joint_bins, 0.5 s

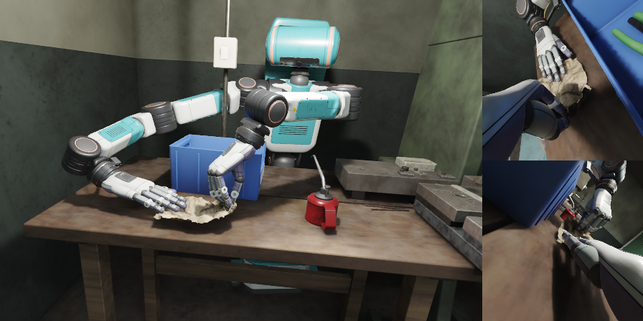R joints 72 64 -59 49 135 -87 -97, 572 -455 687, 9 32 -94, 27 90 33, 27, tips 56 104 74, 27 141 91, 5 150 97, -18 142 92, -39 120 81. L joints 106 -20 -92 38 99 -63 -32, 623 -267 762, 13 19 -97, -9 98 18, 0, tips 14 -47 121, 22 -56 121, 4 -55 122, -13 -51 119, -28 -54 107. Torso joints 170. Camera 1205 -301 1036, -95 9 -29, 7 100 5

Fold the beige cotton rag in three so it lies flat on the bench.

127 126 128 124 128 127 125 73 128 128 128 128 128 128 128 128 128 128 128 128 128 128 128 128 128 128 128 128 128 128 1 128 128 128 128 128 128 128 128 128 128 128 128 128 128 128 128
